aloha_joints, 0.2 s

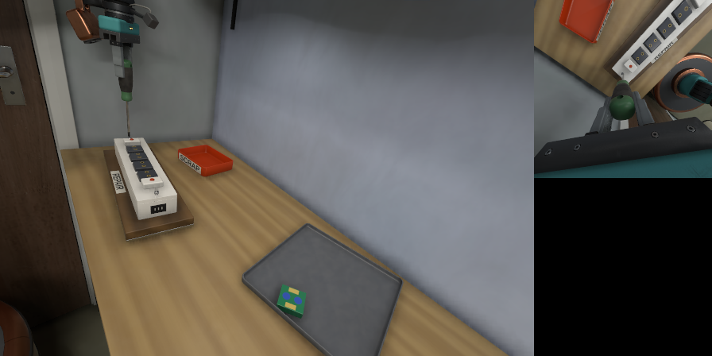R joints -38 0 88 0 92 -121, 525 364 272, 0 0 -100, -36 -93 0, 33. Camera 584 -435 389, 43 78 -45, 90 -39 19
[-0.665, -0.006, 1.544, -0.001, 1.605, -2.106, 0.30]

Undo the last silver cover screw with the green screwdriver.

[-0.664, -0.005, 1.541, 0.001, 1.608, -1.471, 0.00]
